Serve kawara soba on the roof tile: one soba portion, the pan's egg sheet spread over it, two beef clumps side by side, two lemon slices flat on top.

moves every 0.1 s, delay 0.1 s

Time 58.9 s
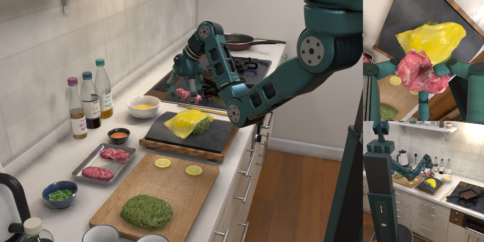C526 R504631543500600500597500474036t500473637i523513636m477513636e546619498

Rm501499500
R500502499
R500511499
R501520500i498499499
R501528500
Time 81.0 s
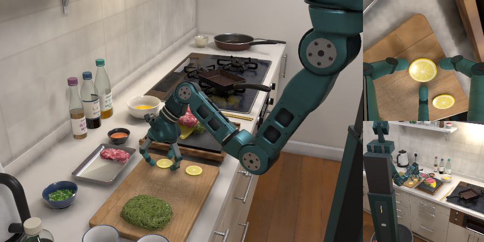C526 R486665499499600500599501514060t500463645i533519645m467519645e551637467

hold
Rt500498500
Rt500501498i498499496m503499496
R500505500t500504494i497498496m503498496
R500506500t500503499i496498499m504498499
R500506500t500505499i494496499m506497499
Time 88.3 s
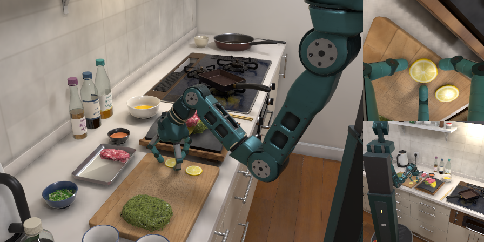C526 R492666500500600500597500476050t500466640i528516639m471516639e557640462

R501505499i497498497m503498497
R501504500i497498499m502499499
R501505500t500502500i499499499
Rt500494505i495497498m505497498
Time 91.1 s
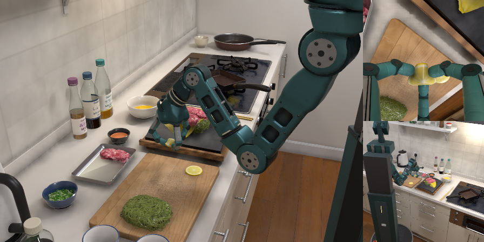C526 R493650500500600500597500476023t500475637i515509637m486508636e550636467

R500500501i497498499m502499500
R502495508
R505488518
R508481529500502500500
R510478537t500502500
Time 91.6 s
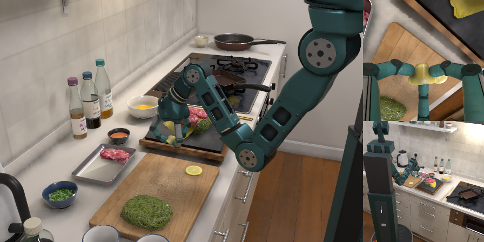C526 R494647505500600500597500476024t500475637i516509638m485509638e548634472

R512476542500502500500
R512476544500502499500
R512475544501502499500
R513476544501503500500
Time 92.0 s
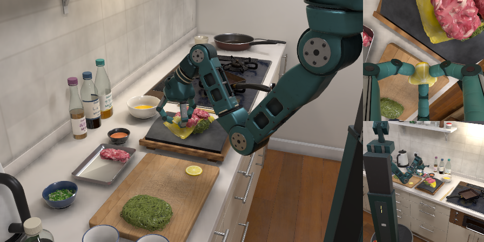C526 R499638522501600500596499473024t500475637i516509638m485509638e545627485

R512477542
R511479538500502500500
R508484530
R506489520500501500500
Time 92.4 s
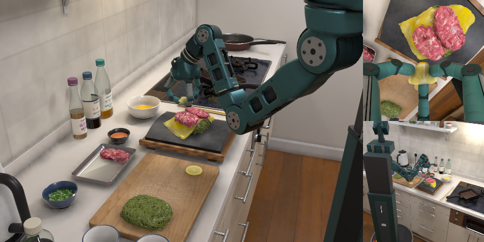C526 R503629538500600500595500470024t500475637i516509638m485509638e545619497

R503494510
hold
hold
hold
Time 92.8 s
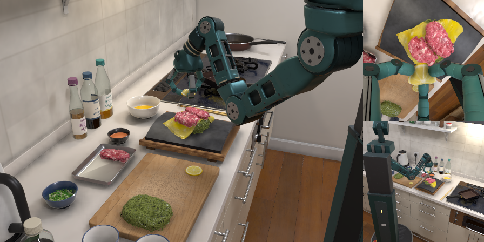C526 R504626542500600500595500470024t500475637i516509638m485509638e545617499

R499510501501501500500
R498520503
R498528502
R498529501
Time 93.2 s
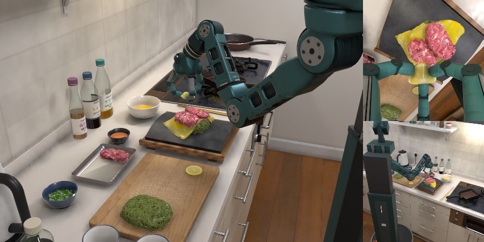C526 R504632543500600500595500469024t500475637i516509638m485509638e546620497

R499526500
R500520500
R500515501
R500513500
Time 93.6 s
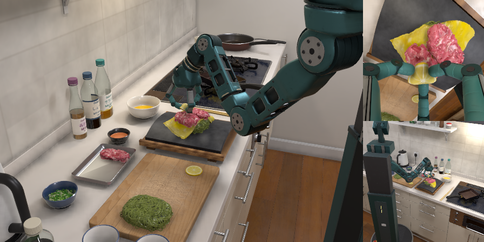C526 R504641543500600500595500469024t500475637i516509638m485509638e548624493

R500507500
hold
hold
R500499500
R500498500t500499500i501500500m498501500
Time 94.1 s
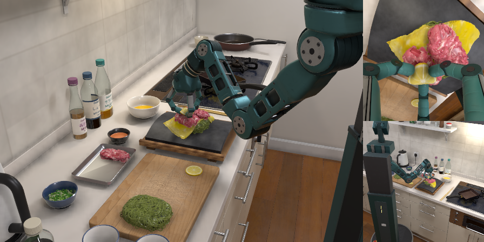C526 R504644543500600501595500469024t500475637i516509638m485509638e549625492

Rt500494502i509505502m490506502
R500498500t500491503i514508503m485508503
R500497500t500492503i513507502m487507503
R500495500m492505501
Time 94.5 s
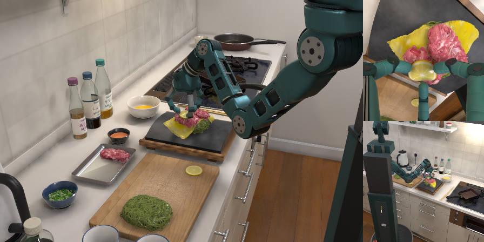C526 R504643543500600501595500469049t500466640i528516641m472516641e549624492

R500487500t500498500i503502500m497502500
R500476499
R500467497
R500466493500499500500
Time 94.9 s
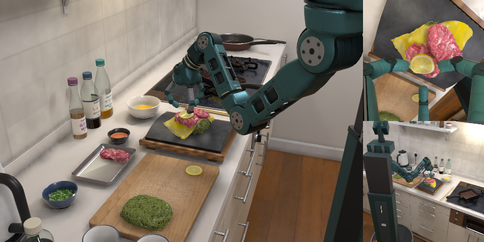C526 R504635543500600501595500469055t500464641i531518641m469518641e547621496

R500478483500498500500
R501493471499497500500
R501508459499496500500
R501517452500495501500
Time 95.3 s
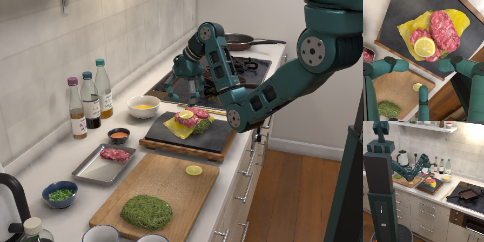C526 R504630532500600501596501473055t500464640i531518641m469518641e546623492

R502522448500495501500
R504523447500494501500
R505522448500493500500
R506522448499492499500
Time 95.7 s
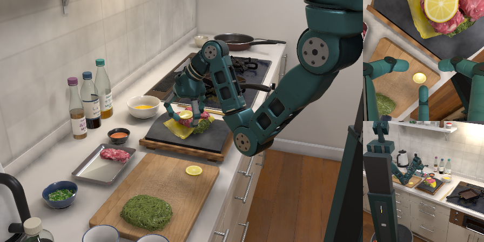C526 R505639511498600502598502481055t500464640i531518641m469518641e551634476

R506521449499492499500
R506519453499492499500
R505515463499493499500
R504510475499495499500
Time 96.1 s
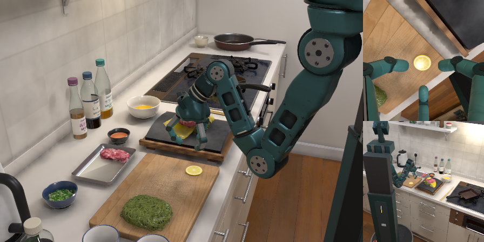C526 R507646493499600501600501491055t500464640i531518641m469518641e557639465

R502506488499497499500
R501502496
hold
hold
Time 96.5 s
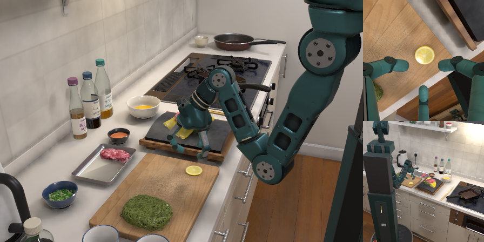C526 R508648489500600500600500495055t500464640i531518641m469518641e560640461

R501510502t500499502i502501503m498501503
R502521503500501501500t500498504i502501504m498501504
R502529503m498501504
R501530502
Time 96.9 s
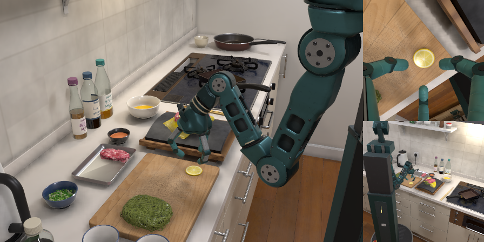C526 R509655489500600500600500494060t500462644i533519644m467519644e565642458

R500525501500500500500
R500518500
R500513500t500499501
R500512500
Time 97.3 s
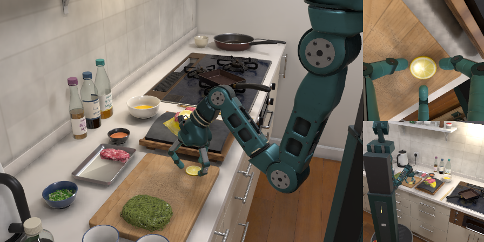C526 R509663490500600500600500494060t500462645i533519645m466519645e568643455

hold
R500503500
hold
hold
R500505500t500504495i495497492m505497492
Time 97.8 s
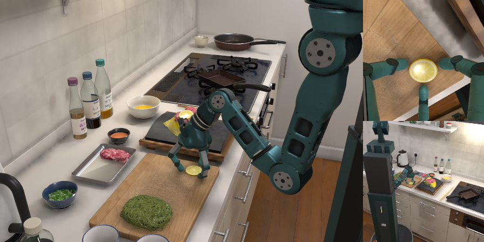C526 R509665490499600500600501494060t500462645i533519645m466519645e570643454

R500506500t500511492i491495492m510494492
R500507500t500512493i490494494m510494494
R500505500i497498498m503498498
R501504499i497498499m503498499
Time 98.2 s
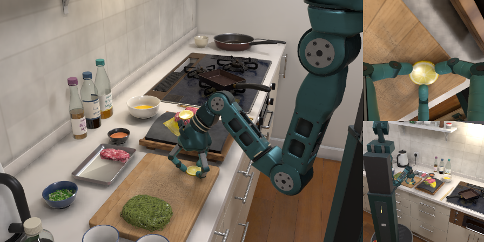C526 R508667490499600500600501494041t500472637i525514637m475514638e570643453

R501505499t500500501
Rt500494504i495497497m506497497
Rt500498502i491495496m509495496
Rt500500501i488493496m512493496
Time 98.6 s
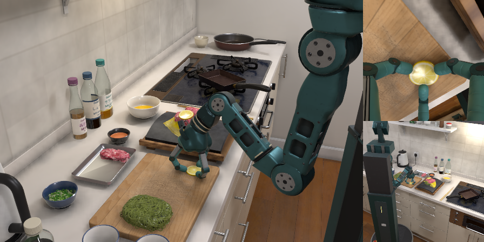C526 R509667490499600501600501494039t500471638i524514636m477513636e571643453

Rt500503497
hold
Rt500504497
Rt500503499i495497499m505497499
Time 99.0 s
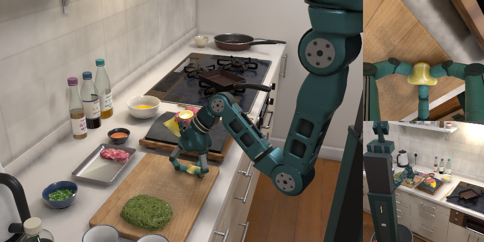C526 R509668490499600500600501494028t500472635i517510635m484509635e571643452

Rt500502500m503498500
Rt500499501i499500501m500500501
Rt500500501i499499501m500500501
hold
Rt500503500i496498499m503498499
R500502500t500505498i493496497m506497497
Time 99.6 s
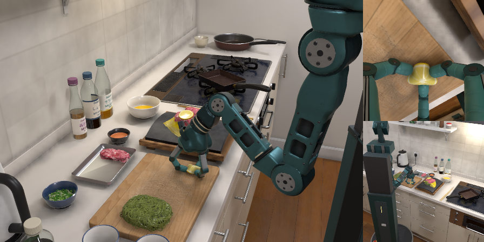C526 R509667490499600501600501494027t500472636i517510636m484509636e571643452

R500498500i492496497m507496497
R500493499t500504499m506497498
R499487499t500502500i497498499m502499500
R500482500t500500501i499499500m500500501
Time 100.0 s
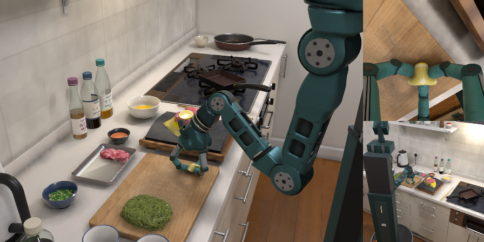C526 R509665490500600500600500494022t500474636i515509636m487508635e570643453

R500473500
R500468500t500501500
R499470501
R500478500
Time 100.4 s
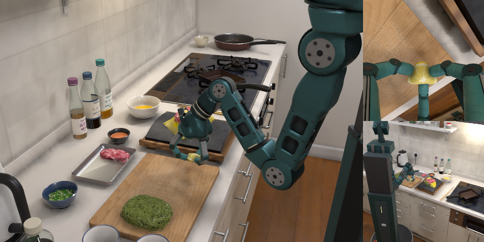C526 R509653490499600500600501494026t500473637i516510637m485509637e564642458

R500488500
hold
hold
hold
R500494510500503500500
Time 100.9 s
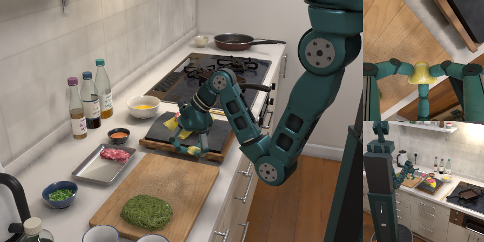C526 R509650490500600500600500494026t500473637i516510637m485509637e561641460

R499488521500505500500
R499482534499508500500
R498480543500509500500
R499480550500510500500
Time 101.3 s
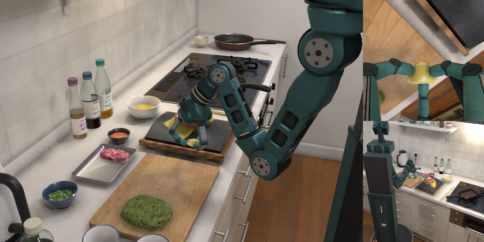C526 R508645499499600499599501485026t500473637i516510637m485509637e555637470

R500481552501510500500
R502481552501509500500
R503480551501507500500
R504478551500506500500
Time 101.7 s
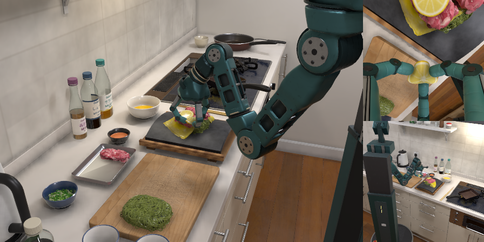C526 R508638518499600500596501474026t500473637i516510637m485509637e551632481

R505478550500505500500
R507481550500504499500
R508485549501503499500
R507495541501502500500
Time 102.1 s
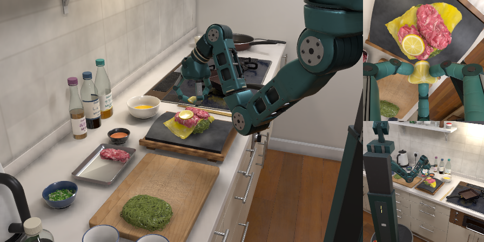C526 R511629541500600499594499466026t500473637i516510637m485509637e549619499

R506508531501502500500
R503523519
R501532509
R500531502
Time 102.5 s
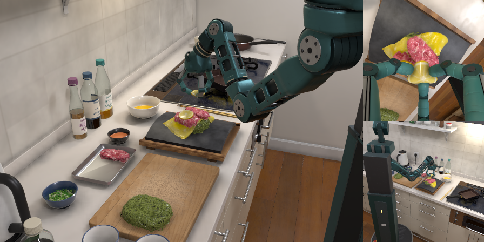C526 R513634553501600499593499464026t500473637i516510637m485509637e551619501

R500524500
R500518500
R501514500
R501509499
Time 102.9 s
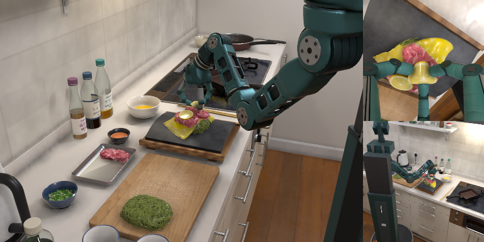C526 R513643553501600499593499464026t500473637i516510637m485509637e553622498

hold
hold
hold
R500499500i498499499m501500500
R500498500t500498501i504503501m494503502
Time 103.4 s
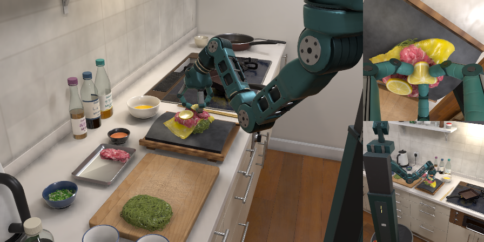C526 R513645553501600500593499464026t500473637i517510638m485509637e553623497

R500497500t500494502i512507503m487507504
Rt500493503i513507503m486508503
R500498500t500494502i510506502m488507502
R500496500i505503501m494503501
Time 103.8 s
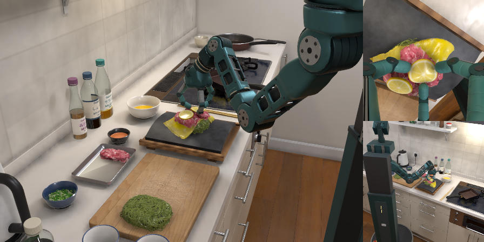C526 R513644553501600500593499464052t500466640i529517641m471517641e553623498

R500486500t500499500m498501500
R500475500
R500462499
R501454497500501501500t500500501
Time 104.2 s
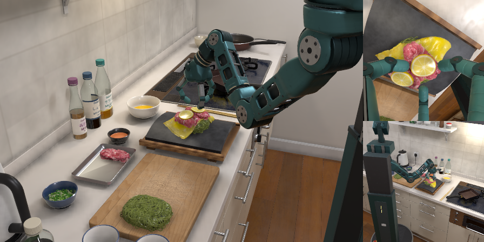C526 R513635553500600500593500464055t500465640i531518641m469518641e552619501

R505456489502502503500
R510465483505503505500
R512475481510501506500
R511482484512499507500
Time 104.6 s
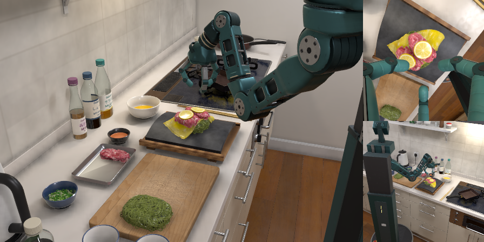C526 R516619548494599508592509462055t500465641i531518641m469518641e552618503

R507489488511498505500
R505494493508498503500
R502497497
R500499499501499501500
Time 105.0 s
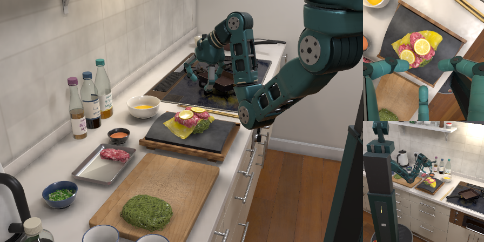C526 R518616545488597520592518466055t500465641i531518641m469518641e554621499

hold
R500500500500500500500
hold
R500500500
